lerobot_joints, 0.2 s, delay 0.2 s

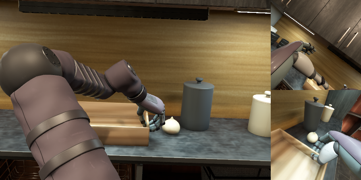R joints 118 -62 104 96 3 37 93, 676 -234 60, 36 5 -93, 19 -98 2, 2, tips 16 35 139, 21 54 140, 4 51 140, -12 48 135, -27 51 121. L joints -36 -63 -15 147 69 -19 -31, 379 220 311, 75 -66 -3, -62 -70 -34, 114, tips 15 24 137, 21 -109 141, 4 -109 141, -13 -110 136, -28 -111 118. Torso joints 535. Camera -189 -162 433, 96 -3 -28, -1 -100 4
{"right_j1.pos": 117.5, "right_j2.pos": -61.8, "right_j3.pos": 104.0, "right_j4.pos": 95.6, "right_j5.pos": 2.9, "right_j6.pos": 37.0, "right_j7.pos": 92.7, "right_grip.pos": 2, "right_thumb_x.pos": 16.3, "right_thumb_y.pos": 35.2, "right_thumb_z.pos": 139.4, "right_index_x.pos": 21.1, "right_index_y.pos": 53.6, "right_index_z.pos": 139.9, "right_middle_x.pos": 4.2, "right_middle_y.pos": 50.6, "right_middle_z.pos": 140.3, "right_ring_x.pos": -12.4, "right_ring_y.pos": 47.8, "right_ring_z.pos": 135.0, "right_little_x.pos": -27.3, "right_little_y.pos": 50.8, "right_little_z.pos": 120.8, "left_j1.pos": -36.2, "left_j2.pos": -63.0, "left_j3.pos": -14.7, "left_j4.pos": 146.9, "left_j5.pos": 68.6, "left_j6.pos": -19.2, "left_j7.pos": -31.5, "left_grip.pos": 100, "left_thumb_x.pos": 15.1, "left_thumb_y.pos": 24.4, "left_thumb_z.pos": 137.4, "left_index_x.pos": 21.1, "left_index_y.pos": -109.3, "left_index_z.pos": 140.6, "left_middle_x.pos": 4.0, "left_middle_y.pos": -109.3, "left_middle_z.pos": 140.5, "left_ring_x.pos": -12.6, "left_ring_y.pos": -110.0, "left_ring_z.pos": 135.9, "left_little_x.pos": -28.0, "left_little_y.pos": -111.1, "left_little_z.pos": 118.1, "t1.pos": 534.9}

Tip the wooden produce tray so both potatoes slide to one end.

{"right_j1.pos": 118.1, "right_j2.pos": -61.8, "right_j3.pos": 104.4, "right_j4.pos": 95.8, "right_j5.pos": 3.1, "right_j6.pos": 37.0, "right_j7.pos": 92.9, "right_grip.pos": 0, "right_thumb_x.pos": 14.1, "right_thumb_y.pos": 47.9, "right_thumb_z.pos": 135.4, "right_index_x.pos": 20.1, "right_index_y.pos": 48.3, "right_index_z.pos": 137.7, "right_middle_x.pos": 3.7, "right_middle_y.pos": 46.3, "right_middle_z.pos": 137.9, "right_ring_x.pos": -12.5, "right_ring_y.pos": 46.9, "right_ring_z.pos": 135.1, "right_little_x.pos": -27.3, "right_little_y.pos": 50.8, "right_little_z.pos": 120.8, "left_j1.pos": -36.3, "left_j2.pos": -62.8, "left_j3.pos": -14.5, "left_j4.pos": 146.7, "left_j5.pos": 68.7, "left_j6.pos": -19.3, "left_j7.pos": -31.4, "left_grip.pos": 100, "left_thumb_x.pos": 15.1, "left_thumb_y.pos": 24.4, "left_thumb_z.pos": 137.4, "left_index_x.pos": 21.1, "left_index_y.pos": -109.3, "left_index_z.pos": 140.6, "left_middle_x.pos": 4.0, "left_middle_y.pos": -109.3, "left_middle_z.pos": 140.5, "left_ring_x.pos": -12.6, "left_ring_y.pos": -110.0, "left_ring_z.pos": 135.9, "left_little_x.pos": -28.0, "left_little_y.pos": -111.1, "left_little_z.pos": 118.1, "t1.pos": 534.2}
